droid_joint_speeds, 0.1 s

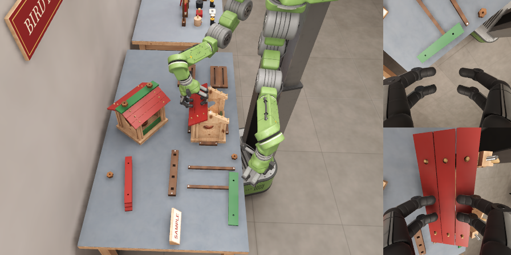R joints -39 -1 52 51 136 151 -2, 352 113 178, -34 10 -93, -90 25 36, 34, tips 18 -27 130, 18 24 130, -18 24 130, -18 -26 130. L joints 67 -27 84 47 47 -130 15, 234 559 204, 0 1 -100, -82 -57 -1, 39, tips 18 28 131, 18 -27 131, -18 -27 130, -18 27 130. Torso joints 843. Base. Camera 629 1082 1254, -16 -60 -78, -97 23 1

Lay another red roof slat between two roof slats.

[0.01, 0.00, 0.09, -0.06, -0.06, 0.08, -0.07, 0.71, 0.000, 0.000, 0.000, 0.000, 0.000, 0.000, 0.000, 0.000, 0.000, 0.000, 0.000, 0.000, 0.00, 0.00, 0.00, 0.00, 0.00, 0.00, 0.00, 0.69, 0.000, 0.000, 0.000, 0.000, 0.000, 0.000, 0.000, 0.000, 0.000, 0.000, 0.000, 0.000, 0.000, 0.000, 0.000, 0.00]
